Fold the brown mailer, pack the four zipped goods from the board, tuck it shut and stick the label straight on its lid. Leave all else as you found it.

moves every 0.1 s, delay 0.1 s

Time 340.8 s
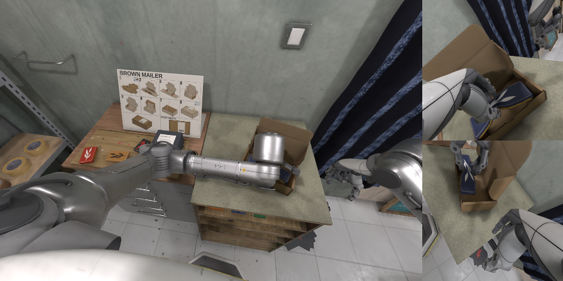C550 R611639312509594467473534590042t512511634i516591635m507547580r489543571e637604224 L556639338499600499447499415024t515471635i525430636m506431635r489435632e456612324 E515550

L503501506501495499500
hold
hold
hold
hold
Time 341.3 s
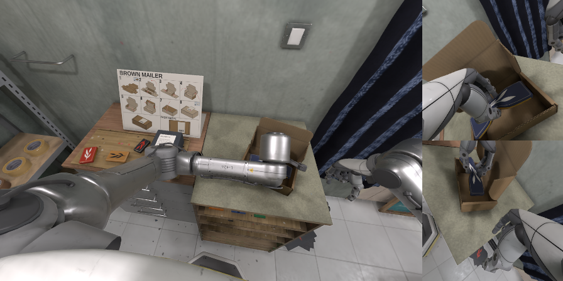C550 R611639312509594467473534590042t512511634i516591635m507547580r489543571e637604224 L558640341500600500454500411024t515471635i525430636m506431635r489435632e461613323 E515550

R499499499 L498499499
L497499499
hold
hold
hold
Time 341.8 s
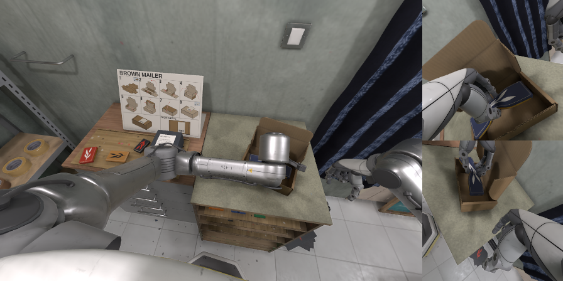C550 R611639312509594467473534590042t512511634i516591635m507547580r489543571e637604224 L558640341500600500454500411024t515471635i525430636m506431635r489435632e460613323 E515550

L500511501
L501524503e497504497
L501530504
L500529504
L500527503
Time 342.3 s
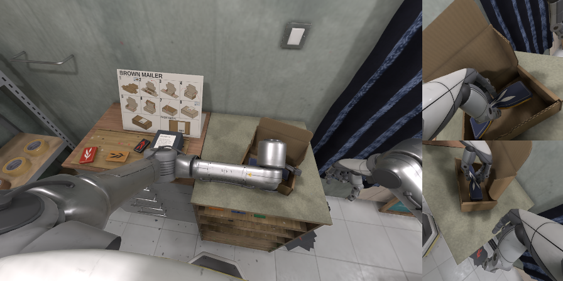C550 R611639312509594467473534590042t512511634i516591635m507547580r489543571e637604224 L559652342500600500454500411024t515471635i525430636m506431635r489435632e459616320 E515550

L500523502
L500517501
L499512500i500501500
L499506499t500500499i500497500m500497500r500497500
Lt499507499i500490500m500490500r500488500
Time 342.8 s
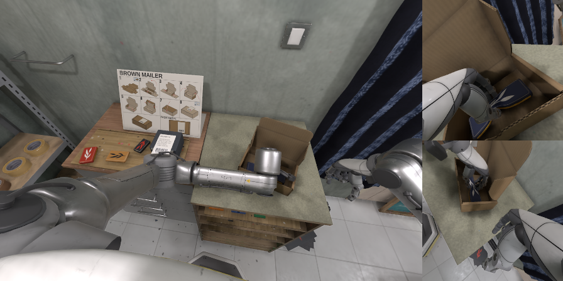C550 R611639312509594467473534590042t512511634i516591635m507547580r489543571e637604224 L559660343500600500454500411025t515471635i525430636m506430635r489435632e458618318 E515550

Lt498511499i500486500m500486500r500486500
Lt498511499i500488499m500488500r500487499
Li500493500r500489499
Lt500503500i500498500
Lr500497500
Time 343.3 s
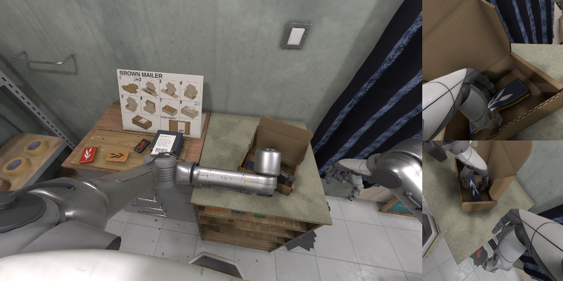C550 R611639312509594467473534590042t512511634i516591635m507547580r489543571e637604224 L559661343500600500454500411052t513483634i525415635m506416635r488416631e458618318 E515550

hold
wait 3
L498482498e501493507
L498466497e503488511
L497459497e504487512
L496461495500501500500t500501500i500499500m500498500r500498500
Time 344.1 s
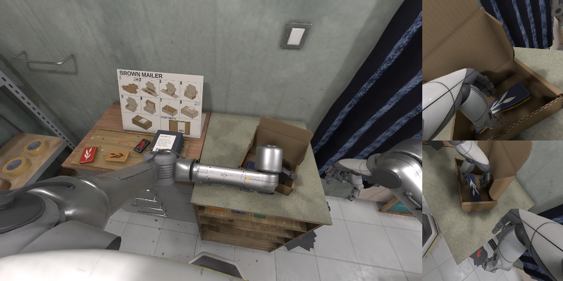C550 R611639312509594467473534590042t512511634i516591635m507547580r489543571e637604224 L559652342500600500453500411052t513484634i525415636m506415635r489415631e459615321 E515550

L492469489500507501500t499504500i500495500m500495500r500495500
L486480482499513501500t499508500i500492500m500492500r500491500
L482486478498517501500t499509500i500491500m500491500r500491500
L479490478498519501500
L473492485498519502500
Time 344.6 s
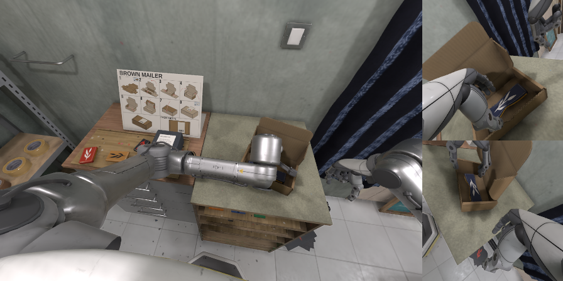C550 R611639312509594467473534590042t512511634i516591635m507547580r489543571e637604224 L553639335499600499437499422069t512492634i525406636m506406635r488406631e450612325 E515550

L465494494498519502500e458486512
L457497507498517502500i500499500e448482512
L451499518498515501500e441479509
L448500523498515501500
L447499524499514501500
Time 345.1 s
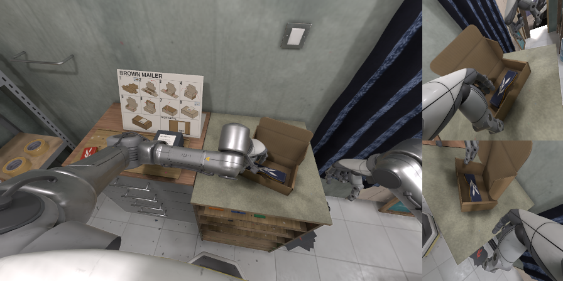C550 R611639312509594467473534590042t512511634i516591635m507547580r489543571e637604224 L535637336496600498417495444073t511494634i525404636m506404635r488404631e429605329 E515550

L447498521499513501500
L446498518499511501500
L445496513499507500500
L444496509500504500500
L443495506500502500500
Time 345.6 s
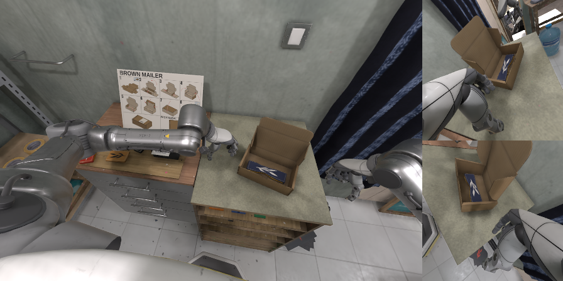C550 R611639312509594467473534590042t512511634i516591635m507547580r489543571e638604224 L507636346494600498407494463073t511494634i525404636m506404635r488404631e399590327 E515550

L443495504500502500500
L444495504500502500500
L444495504500502499500
L444495504500502499500
L444496505500502500500
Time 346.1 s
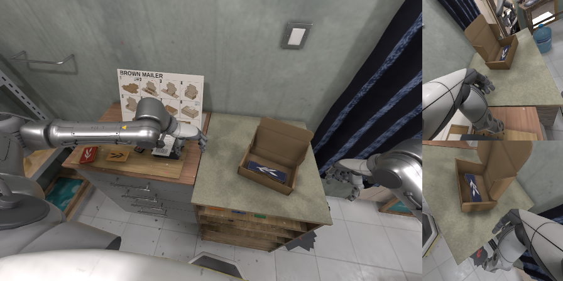C550 R611639312509594467473534590042t512511634i516591635m507547580r489543571e638604224 L477634350496600499406495467073t511494634i525404636m506404635r488404631e373573313 E515550

L444497505500502500500
L444497504500502500500
L445497504500502500500
L445498504500502500500
L444500504500503500500
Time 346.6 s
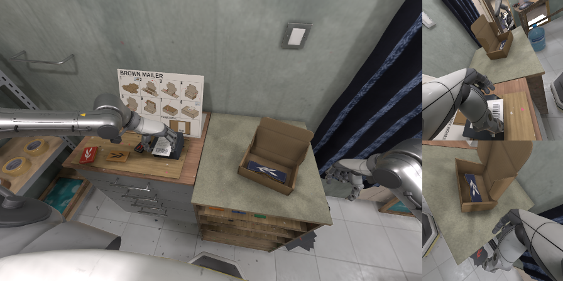C550 R612639312509594467473534590042t512511634i516591635m507547580r489543571e638604224 L448632353497600500404497471073t511494634i525404636m506404635r488404631e360549298 E515550

L444501504499503500500
L444501504499502500500
L445501504500502500500
L445502503500503500500
L444502503500503500500
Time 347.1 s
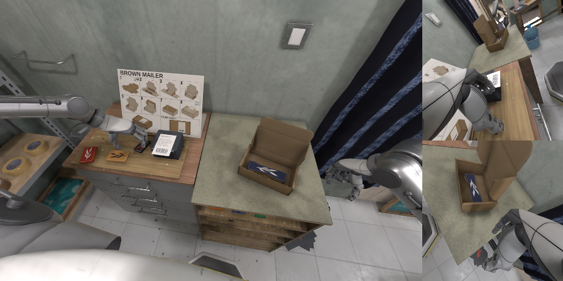C550 R612639312509594467473534590042t512511634i516591635m507547580r489543571e638604224 L415633356498600500403498476073t511494634i525404636m506404635r488404631e356534288 E515550

L445502503499503500500
L445502503499503500500
L445502504500503500500e500504502
L444503504500502500500
L445503505500502500500
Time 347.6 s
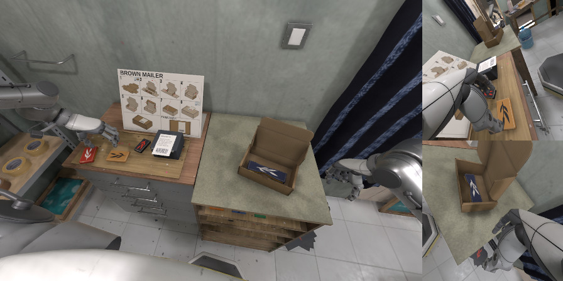C550 R612639312509594467473534590042t512511634i516591635m507547580r489543571e638604224 L388635358500600500402500480073t511494634i525404636m506404635r488404631e356534287 E515550

L447505506500503500500
L451511513
L458517518
L476514512
L493505504
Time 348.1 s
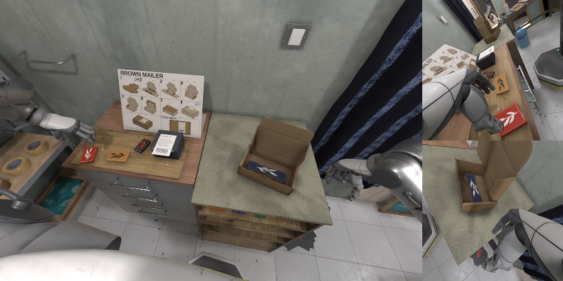C550 R612639312509594467473534590042t512511634i516591635m507547580r489543571e638604224 L361639365501600501401501484073t511494634i525404636m506404635r488404631e357548292 E515550

hold
hold
hold
hold
hold
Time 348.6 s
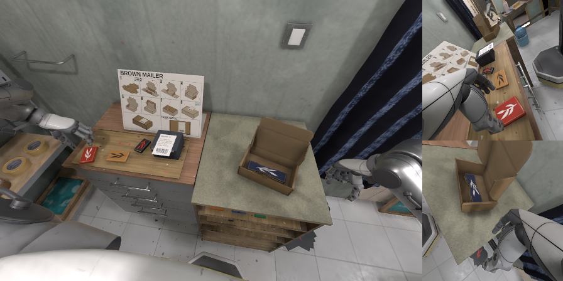C550 R612639312509594467473534590042t512511634i516591635m507547580r489543571e638604224 L359641366500600500401500484073t511494634i525404636m506404635r488404631e357550294 E515550

L502499499
hold
L502498498
hold
L501499499
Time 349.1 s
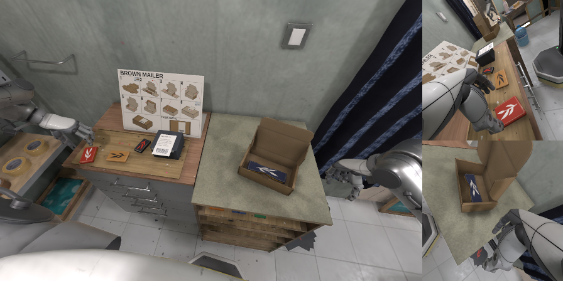C550 R612639312509594467473534590042t512511634i516591635m507547580r489543571e638604224 L359641366500600500401500484073t511494634i525404636m506404635r488404631e357550293 E515550

L501506499500501500500
L502519499
L502528498
L502529498e506519510
L502525499e506518509
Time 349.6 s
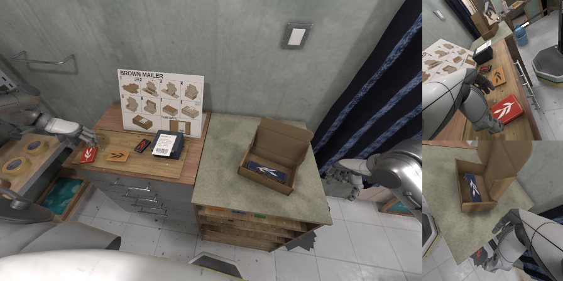C550 R612639312509594467473534590042t512511634i516591635m507547580r489543571e638604224 L359648366500600500401500484073t511494634i525404636m506404635r488404631e358555295 E515550

L501521499e505519507
L501517498t500497500i500503500m500503500r500504500e504517505
L500513498t501496500i500504500m500504500e504513505
L501508498t500500499i500499500m501500500e503509505
Lt500496500i500502500m500501500r500505500e502503504
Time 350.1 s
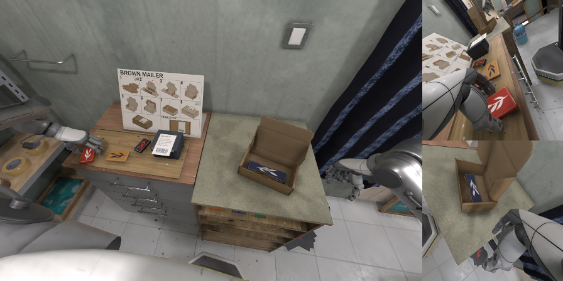C550 R612639312509594467473534590042t512511634i516591635m507547580r489543571e638604224 L360660366501600500401501484068t512491634i525407636m506407635r489407631e361564298 E515550

L501501499t500491500i499505500m500503500
Lt501487500i499507500m500504500r500504500
L500501499t500490500i499506500m500504500
Lt500489499i500507500m500505500r500504500
Lt500491499i500508500m500505500r500505500
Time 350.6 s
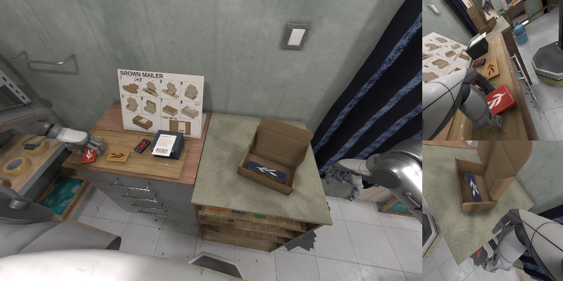C550 R612639312509594467473534590042t512511634i516591635m507547580r489543571e638604224 L359660366500600500401500484056t513483634i524410636m507411635r489412631e361564299 E515550

Lt500491499i500508500m500505500r500505500
Lt500493499i500509499m500505499r500505500
Lt500493499i500510499m500505499r500505500
Lt500493499m500505500r500505500
Lt500493499i500507499m500504500r500505500
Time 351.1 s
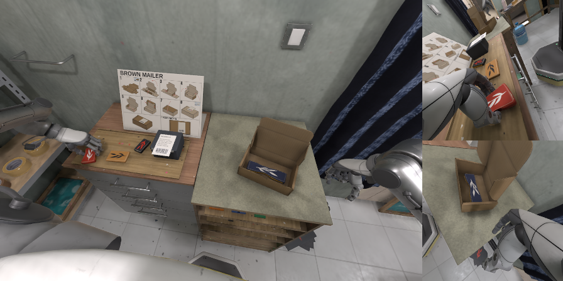C550 R612639312509594467473534590042t512511634i516591635m507547580r489543571e638604224 L360660366501600500401501484043t514476633i525417635m506417634r488418631e361564299 E515550

Lt500493499i499507499m500504500r500505500
L500493498t500493499i499507500m500504500
L501484498t500493499r500504500
L501474498t500493499i500505500m500503500r500504500
L503469496t500493499i500506499m500504500r500504500
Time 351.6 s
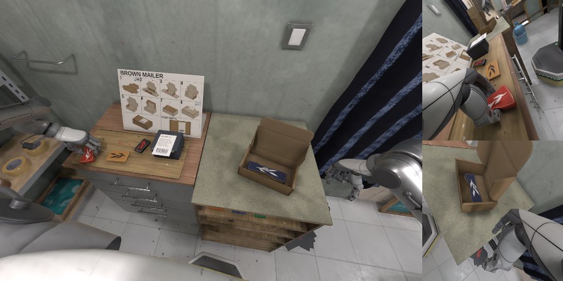C550 R612639312509594467473534590042t512511634i516591635m507547580r489543571e638604224 L360658366500600500401500484034t515472633i524422635m506422635r488423632e360561297 E515550

L507460493t500493499i500506499r500504500
L512453490t500493499m500503500r500504500
L524456489t500492498i500505499m500503499
L538466489500499500500t500492498i500505499m500503499r500503499
L548478491500498500500t500493498i500505499r500503499
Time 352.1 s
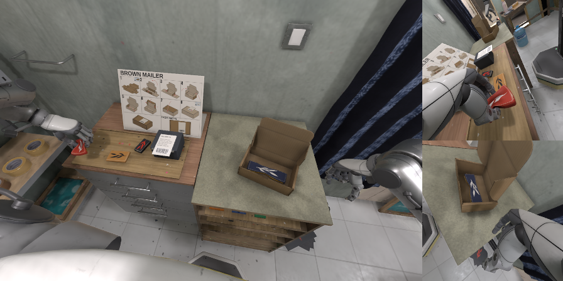C550 R612639312509594467473534590042t512511634i516591635m507547580r489543571e638604224 L367636362499600500401499484026t516469633i524426635m506426635r488428632e356539288 E515550

L553488493499498500500t500494499
L556494494499498500500t500494499m500502500
L555495495500497500500t500495499r500502500
L555494494t500496500i500503500
L555494493500498499500t500498500i500502500r500503500
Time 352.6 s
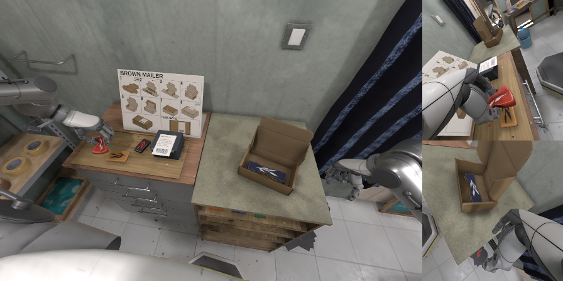C550 R612639312509594467473534590042t512511634i516591635m507547580r489543571e638604224 L392632359498600499402497480024t516468633i525428635m506428635r488429631e356532286 E515550

L555494494500497500500t500499500i500501500m500501500
L555495494r500503500e503506510
L555495494501498500500t500498500
L555495494500497500500t500498500
L555497493500497500500t500498500i500501500
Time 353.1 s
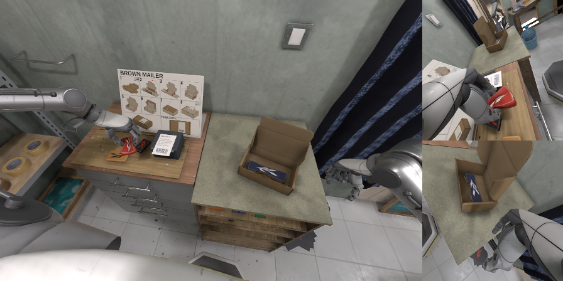C550 R612639312509594467473534590042t512511634i516591635m507547580r489543571e638604224 L421629356496600499403496476028t515471634i525427635m506428635r488431632e357534290 E515550

L555498494
L555500494500498499500
L554501494500497500500t500497499
L554503494500497500500
L554503494501497500500
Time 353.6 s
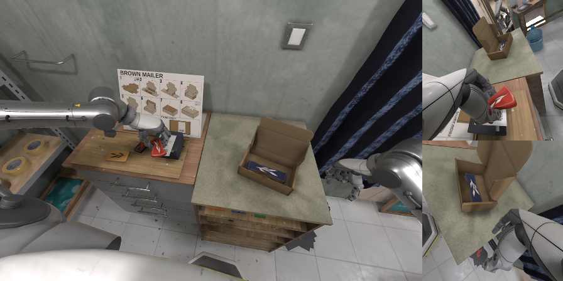C550 R612639312509594467473534590042t512511634i516591635m507547580r489543571e638604224 L451629353496600498404495472029t515473635i525427635m506428635r488431632e361548300 E515550

L555505493501497500500
L554506494500497500500
L554507494500498500500
L554507494500498500500
L554507494501498500500e544537527
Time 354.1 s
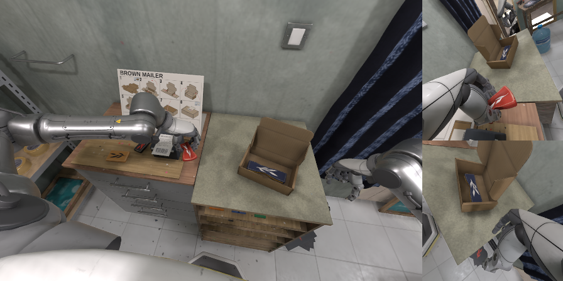C550 R611639312509594467473534590042t512511634i516591635m507547580r489543571e638604224 L480632350495600498406494467029t515473634i525427635m506428635r488431632e375572316 E515550

L553508494501498501500e547532526
L553507492500498500500
L553507491500497500500
L552505488501494500500
L551503484501491499500
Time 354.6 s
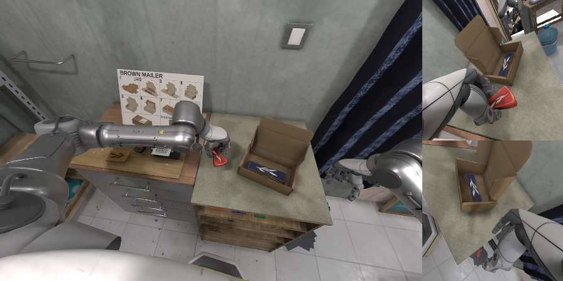C550 R611639312509594467473534590042t512511634i516591635m507547580r489543571e638604224 L509636347493600497407493463029t515473634i525427635m506428635r488431632e401590328 E515550

L550501480501488499500
L549500477501487498500
L548500475502487498500
L547499475502486498500
L546500481501485499500e558515494
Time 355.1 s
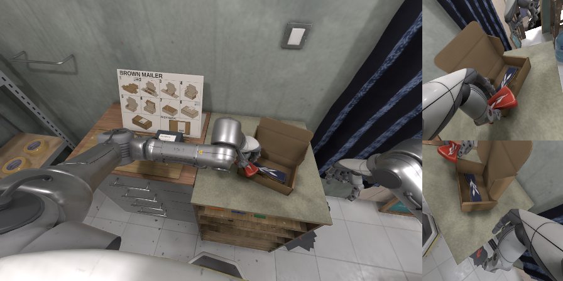C550 R611639312509594467473534590042t512511634i516591635m507547580r489543571e638604224 L538637335496600498419495442029t515473634i525427635m506428635r488431632e437607329 E515550

L544501489501484499500e555510493
L539502498502483498500e550507491
L535503505502482498500
L533504509502481498500
L532504510502482499500
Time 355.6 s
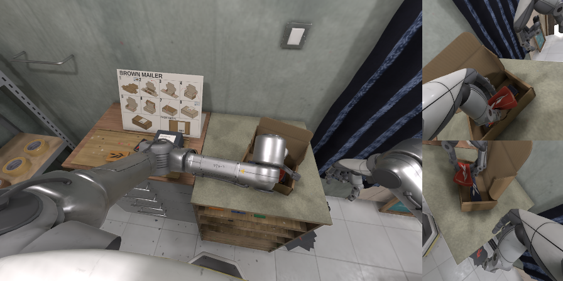C550 R611639312509594467473534590042t512511634i516591635m507547580r489543571e637604224 L559639332498600498438498421029t515473634i525427635m506428635r488431632e458611325 E515550

L521502507502488499500
L508500503
hold
hold
hold
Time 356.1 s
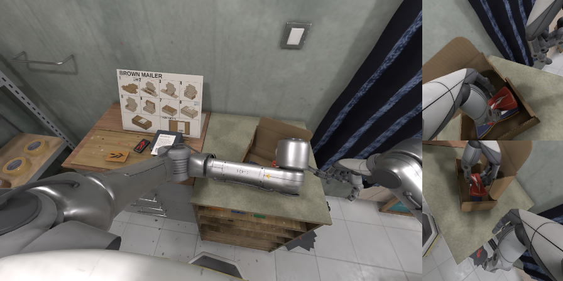C550 R611639312509594467473534590042t512511634i516591635m507547580r489543571e637604224 L568640336500600500453500412029t515473634i525427635m506428635r488431632e470611321 E515550

hold
L498499500
hold
hold
hold
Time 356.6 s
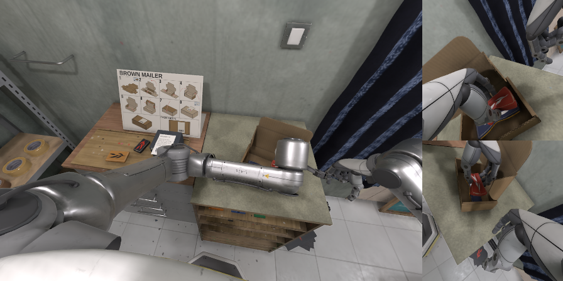C550 R611639312509594467473534590042t512511634i516591635m507547580r489543571e637604224 L568640336500600500453500412029t515473634i525427635m506428635r488431632e470611321 E515550

L499513503500499500500
L501527506
L502531506e498505495
L501527505e499504497
L500521502e499504496
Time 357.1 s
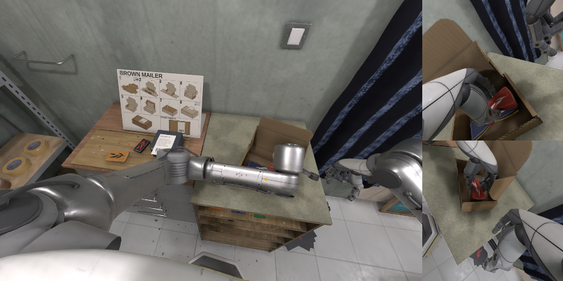C550 R611639312509594467473534590042t512511634i516591635m507547580r489543571e637604224 L569651338500600500454500411029t515473634i525427635m506428635r488431632e469614319 E515550

L499514500t500498500i500501500
L499507499t500502500i500496500m500495501r500495500
Lt498510500i500488500m500487501r500487500
Lt498515499i500484500m500482500r500483500
Lt498514499i500487500r500486499
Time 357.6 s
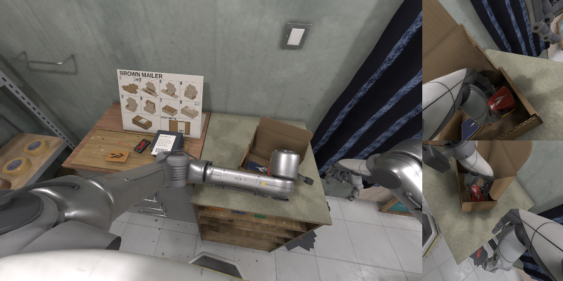C550 R611639312509594467473534590042t512511634i516591635m507547580r489543571e637604224 L569656339500600500454500411038t514477634i525422635m507423636r488426632e469615318 E515550

Lt499508500m500491500r500488499
Li500497500m500495500
Lm500498500
Lm500500499
Lm500501500
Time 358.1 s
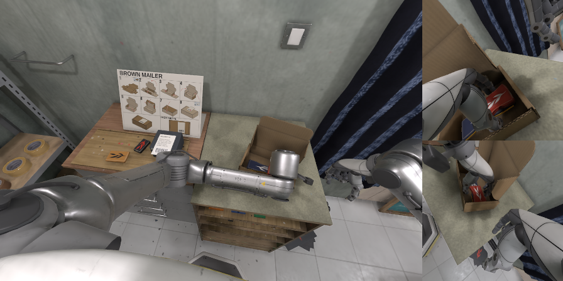C550 R611639312509594467473534590042t512511634i516591635m507547580r489543571e637604224 L569656339500600500454500411064t512489634i525409636m507409635r488408631e469615318 E515550

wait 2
L498482498
L496466496
L492462494500503500500
L485469492500507501500t500499500i500501500m500502500r500502500e489491513
L474478489499512501500t501496500i500505500m500505500r500505500e475493515
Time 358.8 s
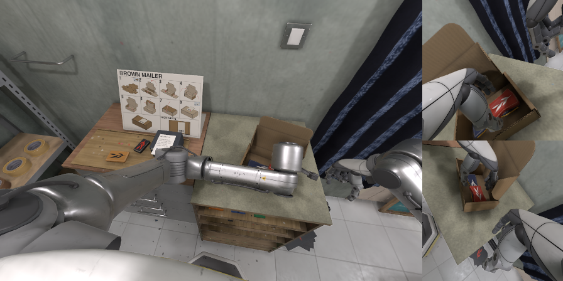C550 R611639312509594467473534590042t512511634i516591635m507547580r489543571e637604224 L567644337500600500451500413064t512489634i525409636m507409635r488408631e468613320 E515550

L465486486498517501500m500505500e462495514
L461491487498519501500t501496500
L460492491498520502500t500496500i500502500
L455495501498518502500t501487498i500507499m500504499
L449497512498516502500t500499500i500501500m500501500
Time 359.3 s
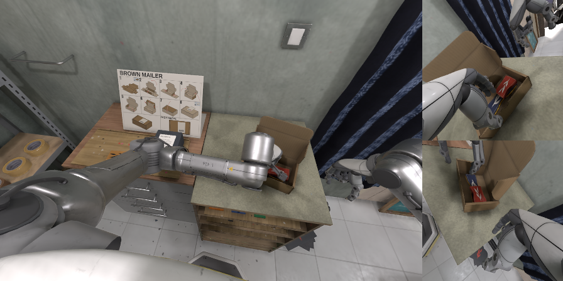C550 R611639312509594467473534590042t512511634i516591635m507547580r489543571e637604224 L549638332498600499427497432054t513484634i525414636m507414635r488413631e449610327 E515550

L447499520498515502500t500502500i500499500
L447499522498515501500m500498500e438474507
L447499523499514501500m500499500e440470504
L447499523499514501500
L446498521499514501500t500501500
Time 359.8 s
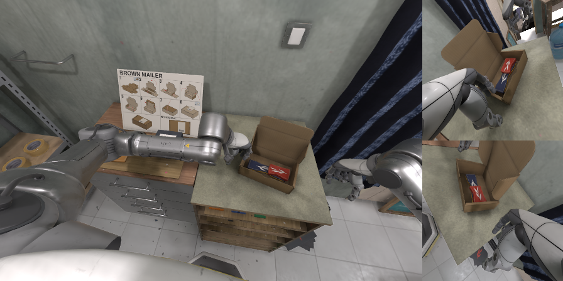C550 R611639312509594467473534590042t512511634i516591635m507547580r489543571e638604224 L522637343495600498411494455053t513484634i525415635m507414635r488413631e417599330 E515550

L446496518500514500500
L445495515501514499500
L445495514501513499500
L444495514500513499500
L445495514500514499500
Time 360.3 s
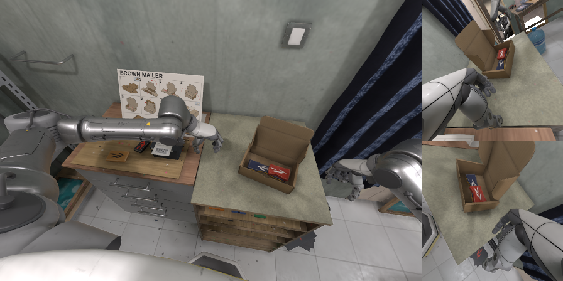C550 R611639312509594467473534590042t512511634i516591635m507547580r489543571e638604224 L493635352495600501402496479054t513484634i525414635m507414635r488413631e389580325 E515550

L445495514501514499500
L445495514501514500500
L445496514500514500500
L445496514500515499500
L445497513500515499500
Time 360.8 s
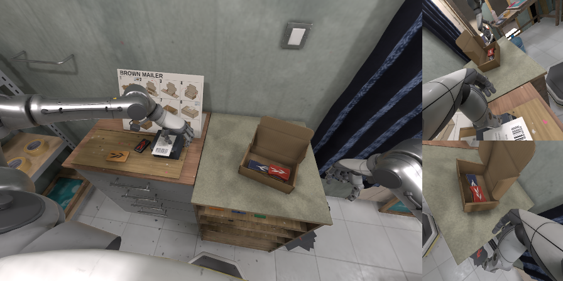C550 R611639312509594467473534590042t512511634i516591635m507547580r489543571e638604224 L464633360498600503400498506054t513484634i525414635m507414635r488413631e372559316 E515550

L445499513501514500500
L445501513500513500500
L445503513500513500500
L446506514500513500500
L448510516500514500500e504506505
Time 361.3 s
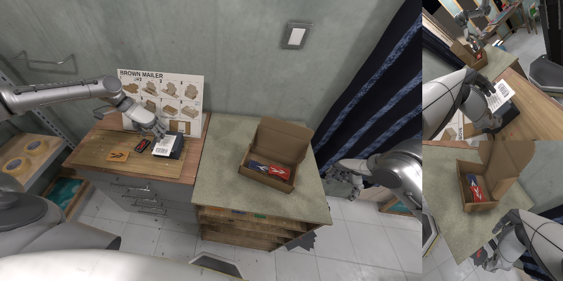C550 R611639312509594467473534590042t512511634i516591635m507547580r489543571e638604224 L435633368502600506405500530054t513484634i525414635m507414635r488413631e366553308 E515550

L455516522500511500500
L466520527500507501500
L481516518
hold
hold
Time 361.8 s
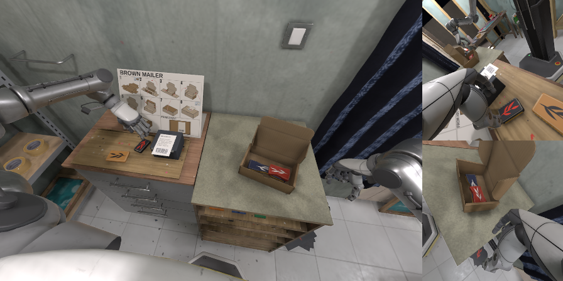C550 R612639312509594467473534590042t512511634i516591635m507547580r489543571e638604224 L417641378504600506410501543054t513484634i525414635m507414635r488413631e370559312 E515550

L501499497500501501500
hold
hold
hold
L500499499
